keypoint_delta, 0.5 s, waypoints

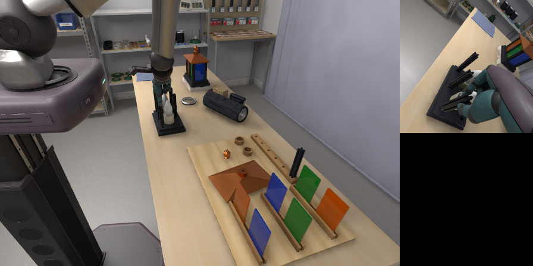R -167 417 844, 1 100 0, -26 1 97, 4, tips 15 33 124, 16 58 126, 7 45 63, -10 43 56, -22 42 51. Base. Camera 578, 0 56 83, 100 -1 0

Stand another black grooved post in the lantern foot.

R501506498498499508500499499t501510497i502490497m500500500r500500500l500500500 B500500500
